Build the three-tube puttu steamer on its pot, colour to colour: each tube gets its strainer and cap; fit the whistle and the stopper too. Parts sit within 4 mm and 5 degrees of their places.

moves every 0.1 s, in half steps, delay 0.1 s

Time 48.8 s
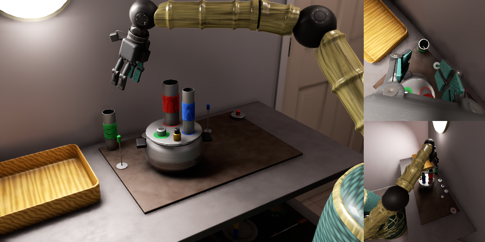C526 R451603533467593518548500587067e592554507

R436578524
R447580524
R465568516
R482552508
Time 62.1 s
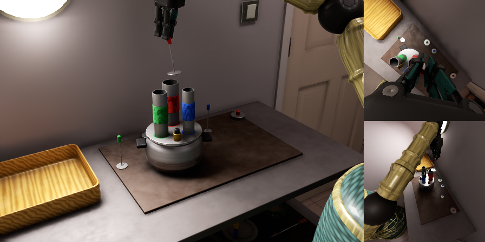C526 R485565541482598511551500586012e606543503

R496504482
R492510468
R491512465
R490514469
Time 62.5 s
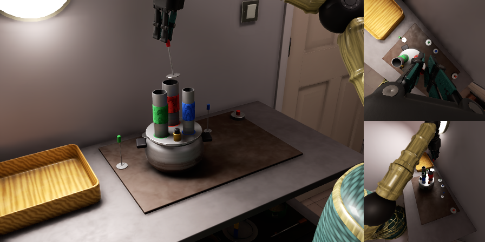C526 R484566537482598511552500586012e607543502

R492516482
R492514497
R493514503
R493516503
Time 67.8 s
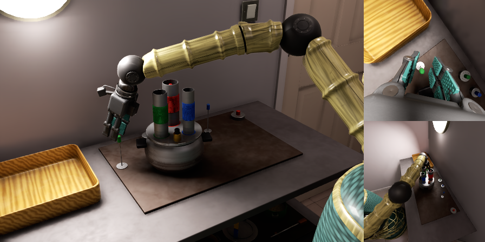C526 R444637511466593515539500592028e581559505

hold
hold
hold
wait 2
R500476500
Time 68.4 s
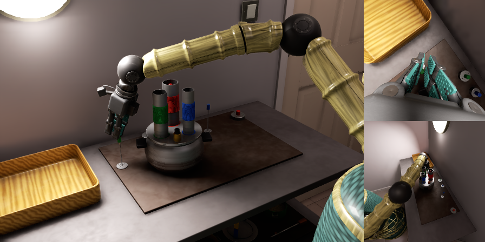C526 R444637511466593515539500592011e582559506

R501450502
R503420503499502498500
R507404506497504497500
R510396507498504495500e508476479
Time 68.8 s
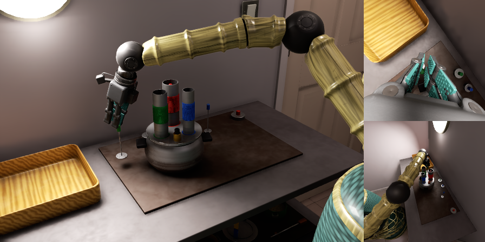C526 R445622512468594514541500591011e583556504

R512394508498506495500e504474474
R513392509498506495500e501476473
R514394511498506495500
R517396512498506495500
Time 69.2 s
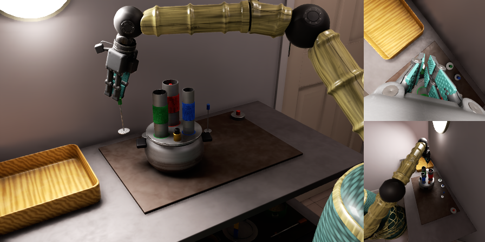C526 R447601514471595513544501590011e584552500

R521398512497506493500
R525398513499504492500
R534400513499504494500
R549408511498506495500
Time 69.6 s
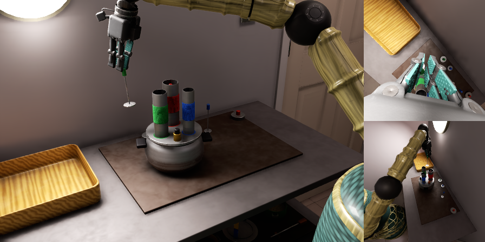C526 R452579517477596512547500588011e583549495

R567420511498506495500
R582444511498504495500
R591468507498504495500
R578490508e577472515
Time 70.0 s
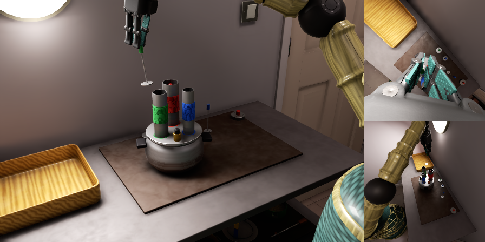C526 R470563519481597511551500586011e595542495

R556504507e559482513
R528508503
hold
hold
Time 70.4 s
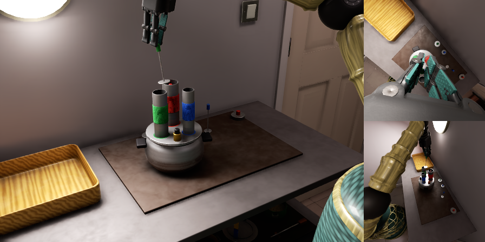C526 R478564520481598511551500586011e604539496

hold
R495506485
R491512471
R488514464
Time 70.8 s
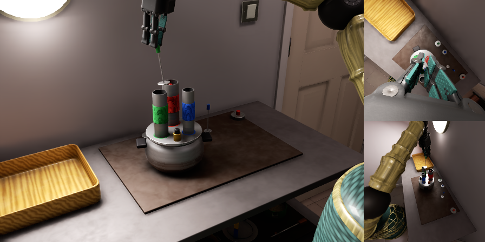C526 R477565518481598511551500586011e604539496

R490514467
R493514484
R495514498
R493514503
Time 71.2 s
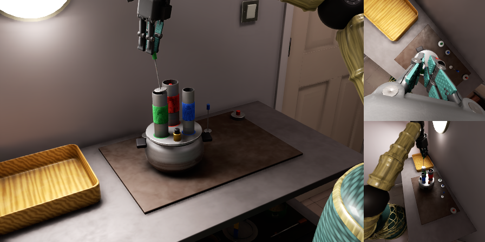C526 R475569513481598511551500586011e603539495

R493516503
R499518498501500502500
R507526497504500505500
R516540493507500510500
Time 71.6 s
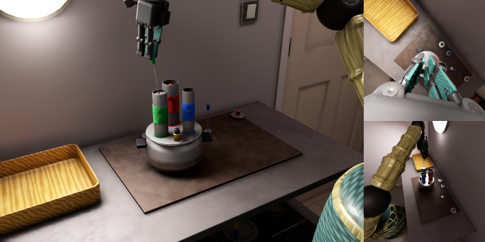C526 R475573513480597512551500586011e604539496

R518556487507500515500
R518566487507500515500
R516570491506500513500
R508566494504500509500
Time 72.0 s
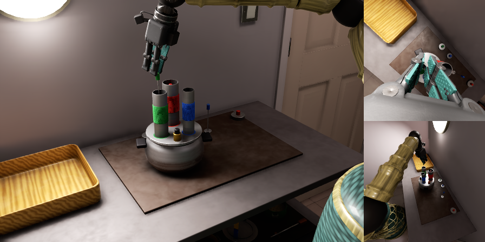C526 R478585511471594517551500586011e614538499

R503556497
R501540497
R499524498
R502510499
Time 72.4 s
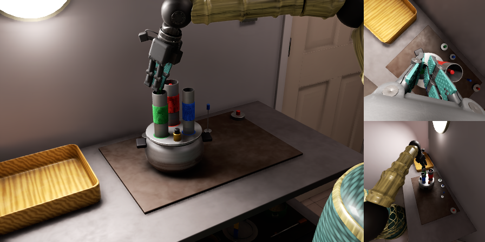C526 R479596510469593519551500586011e617539502

R500502500
hold
hold
R500498500500500500511
hold
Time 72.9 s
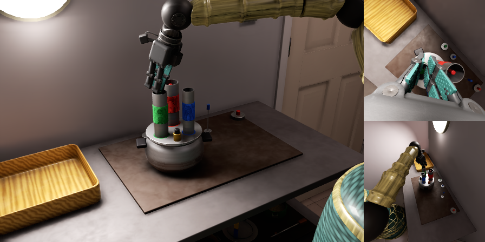C526 R479597510469593518551500586011e617540503

hold
hold
hold
hold
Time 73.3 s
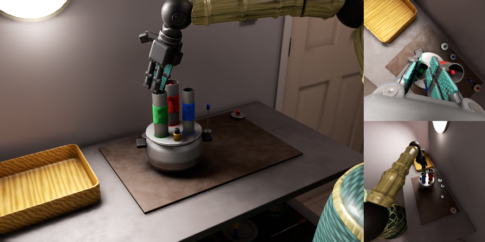C526 R479597511469593518551500586022e617540503

hold
R507486510
R518470525e518494496
R532460547500504500500e529494502
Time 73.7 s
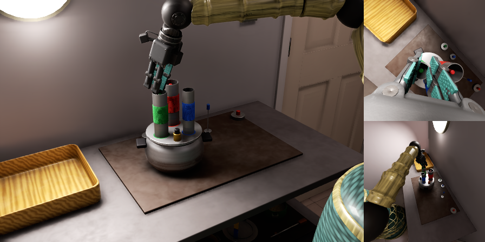C526 R479596511469593518551500586023e618540503

R542462564500508500500e539502513
R550476581500510500500
R554494585500510500500
R555510583500512500500
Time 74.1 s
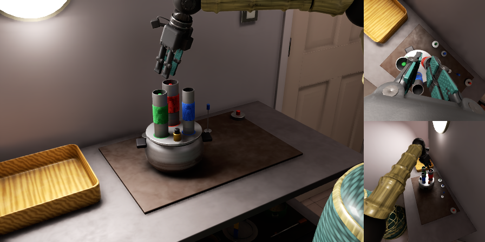C526 R488589525470593520555500583023e626540505

R552526580501512497506
R549536579501512497500
R549542579499512498512
R548546577500514500500
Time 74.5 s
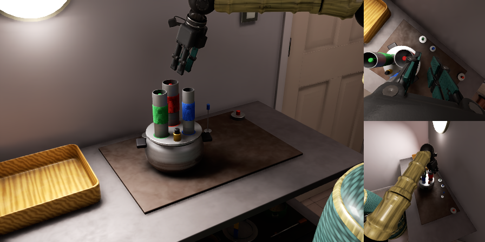C526 R500593542472593522562500578029e635544511

R547550575500514500500
R543554571500512500500
R541560567499512498500
R538568564501512497500
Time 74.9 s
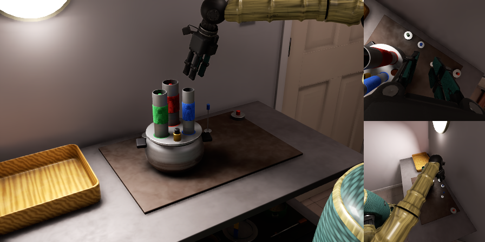C526 R510604558474594524569501572035e643549517

R535574557502512499500e517520519
R530578548500510500500e515520518
R524578538500508500500
R513568525
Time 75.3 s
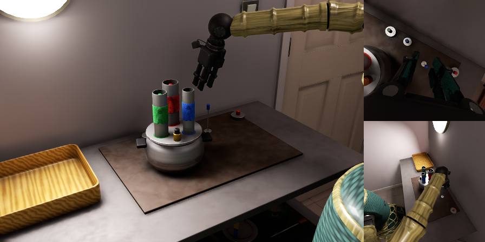C526 R519620571477594526575500566035e647554521

R508550512500502500500
R503524503500502500500
hold
hold
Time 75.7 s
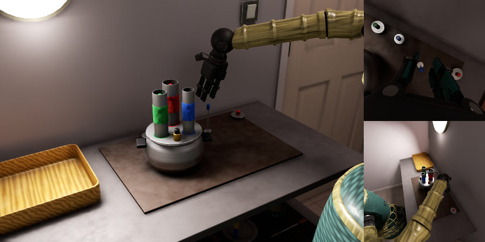C526 R521631575477594526577501564035e648558524

hold
R499512498
R499524498
R500528500
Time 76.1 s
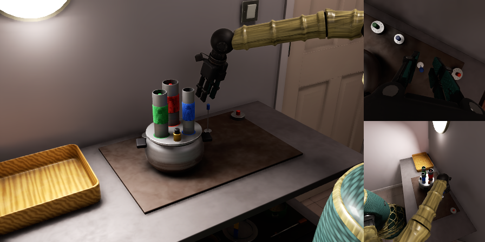C526 R521632575478594527577500564035e647558524

R500522500
R499512498
hold
hold
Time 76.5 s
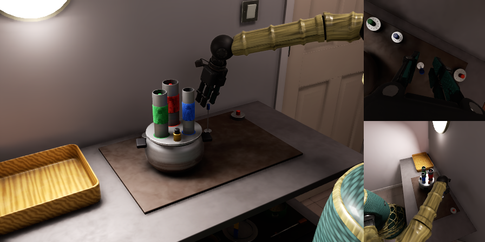C526 R521637575478594526577500564035e647559525

R500498500500500500465
hold
hold
hold
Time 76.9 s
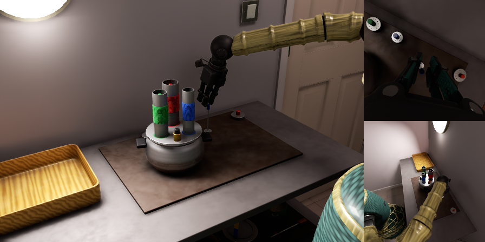C526 R521637575478594526577500564012e647559525

hold
hold
R498476496
R496448491499498498500
R491422475498494496500
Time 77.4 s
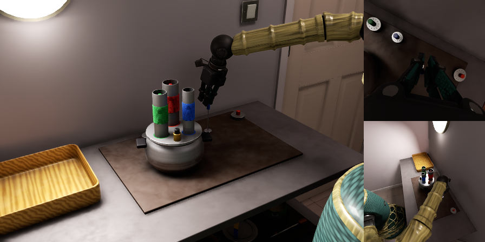C526 R521636575478594526577501564012e647558525

R485410463498492496500
R479404454498490496500
R478406451496488495500
R474406448496486495500
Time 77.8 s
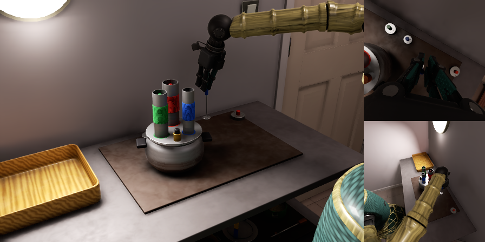C526 R518617568478595524573500568012e646553521

R476408447496486495500
R477408445496486495500
R477410445496488495500
R478412442496488495500
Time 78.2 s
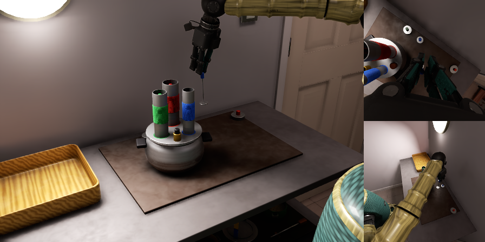C526 R512597556479596519566500575012e641548515

R478414437496486495500
R478418431496486495500
R477422425496488495500
R477430420496490495500
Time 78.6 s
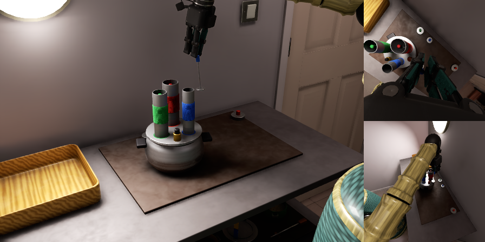C526 R507578543481597514558500581012e634543509

R477440420498490496500
R478460433499492498500
R483480448497496499500
R492492473497498499500
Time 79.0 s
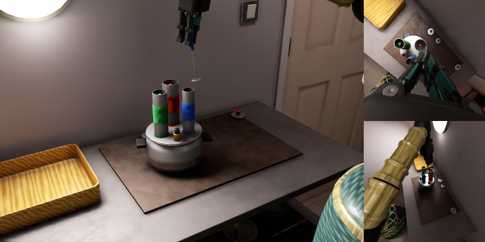C526 R502565527483598511552500585012e628537502

hold
R500500500
hold
R497502497
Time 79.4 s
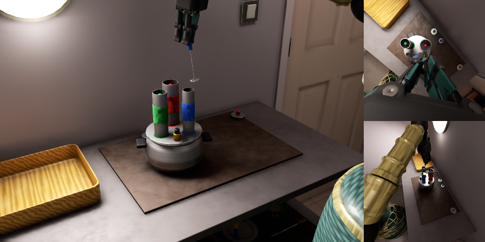C526 R501564523483598510551501586012e627537501

R492506486e495492489
R484510474e492492486
R481512467
R482516471
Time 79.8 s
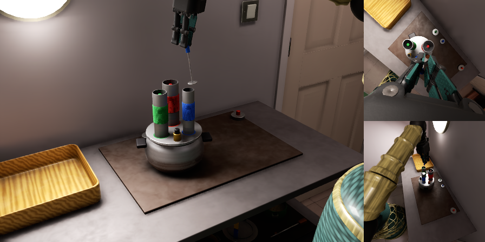C526 R499566520483598510551500586012e626536500

R487516486
R492514497
R495514502
R495514502
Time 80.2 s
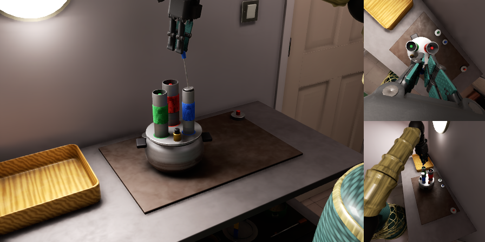C526 R496569517483598510552500586012e624536499

R500518500502500504500
R505526496503500507500
R514540492507500510500
R519556489508500514500
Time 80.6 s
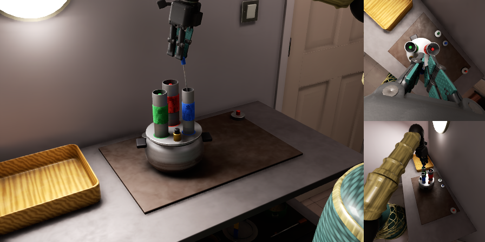C526 R496575517480597512552501586012e626536500

R519568489507500515500
R516570491506500513500
R508566494503500507500
R503556497
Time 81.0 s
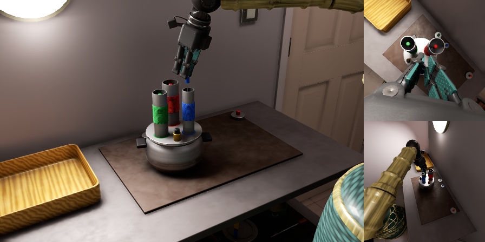C526 R500589515471594517552501586012e637538503

R502538499500500500500
R500524500
R501510497
hold
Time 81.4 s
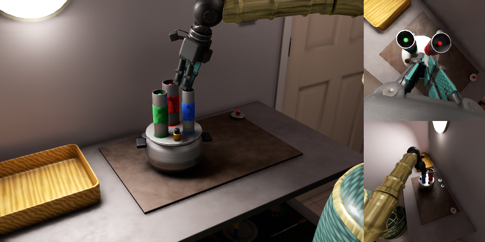C526 R500597515470594517551501586012e638539505

hold
hold
R500500500500500500511
hold
hold
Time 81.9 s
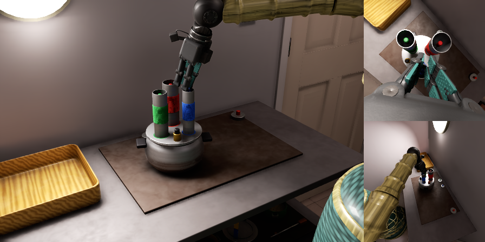C526 R501597515470594517552501586018e638539506

hold
hold
hold
hold
R508492518
